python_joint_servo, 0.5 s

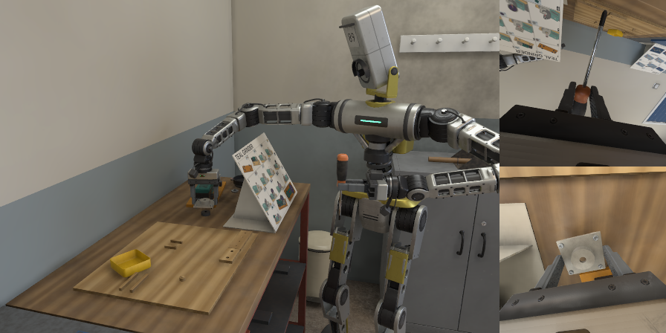R joints 88 68 -105 74 -86 73 -29, 455 -486 56, 0 0 -100, 56 -83 0, 73. L joints 60 63 -90 128 -85 -15 149, 409 46 215, 50 -87 0, 87 50 0, 26. Torso joints 467. Base. Camera 1433 539 584, -74 -61 -27, -63 77 -1
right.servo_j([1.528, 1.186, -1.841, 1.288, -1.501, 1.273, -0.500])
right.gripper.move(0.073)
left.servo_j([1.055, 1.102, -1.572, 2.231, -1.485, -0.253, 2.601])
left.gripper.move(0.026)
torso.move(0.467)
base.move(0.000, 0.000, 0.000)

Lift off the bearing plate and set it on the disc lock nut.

right.servo_j([1.454, 1.160, -1.847, 1.247, -1.494, 1.192, -0.517])
right.gripper.move(0.063)
left.servo_j([1.055, 1.101, -1.572, 2.231, -1.488, -0.254, 2.603])
left.gripper.move(0.000)
